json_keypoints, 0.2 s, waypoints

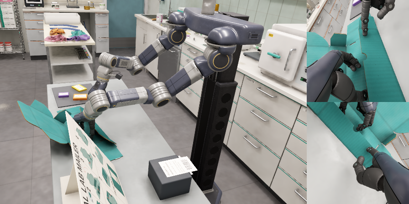R 517 -51 907, -26 -13 -96, 85 44 -29, 0, tips 38 83 86, 21 142 98, 5 40 64, -9 37 59, -21 38 54. L 619 116 877, 1 0 -100, -50 87 -1, 55, tips 15 -13 124, 23 -83 126, 6 -82 125, -10 -40 66, -21 -39 59. Base. Camera 691 1060 1519, -33 -83 -46, -94 34 7
{"right": {"points": [548.5, -34.8, 1022.1, 508.9, -54.9, 910.1, 525.9, -46.1, 904.3], "thumb": [38.1, 82.8, 86.0], "index": [20.6, 142.1, 98.4], "middle": [5.4, 39.8, 63.9], "ring": [-9.5, 37.4, 58.6], "little": [-21.1, 37.8, 54.4]}, "left": {"points": [617.8, 116.4, 997.3, 600.4, 148.9, 877.1, 637.8, 84.0, 877.5], "thumb": [15.2, -12.6, 124.3], "index": [22.9, -82.7, 125.6], "middle": [5.8, -82.4, 125.4], "ring": [-10.2, -40.1, 66.2], "little": [-21.1, -39.1, 59.5]}, "base": [0.0, 0.0, 0.000]}

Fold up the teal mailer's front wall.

{"right": {"points": [553.7, -33.1, 1017.6, 512.8, -53.5, 906.2, 529.8, -44.9, 900.2], "thumb": [38.0, 82.6, 86.6], "index": [33.6, 148.1, 90.4], "middle": [5.5, 39.4, 64.4], "ring": [-9.7, 37.6, 58.8], "little": [-20.8, 37.7, 54.6]}, "left": {"points": [616.6, 116.0, 982.1, 595.9, 152.2, 862.6, 635.2, 82.3, 861.5], "thumb": [10.2, -7.6, 124.3], "index": [23.7, -81.8, 125.3], "middle": [6.5, -84.5, 126.2], "ring": [-10.2, -40.1, 66.3], "little": [-21.4, -38.6, 60.0]}, "base": [0.1, 0.2, 0.001]}
